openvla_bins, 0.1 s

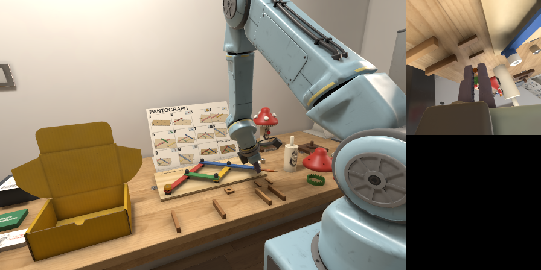R 198 123 717, 41 78 47, -18 -44 88, 7. Base. Camera 403, -5 -96 -29

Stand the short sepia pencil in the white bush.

129 122 129 133 138 147 0 128 128 128
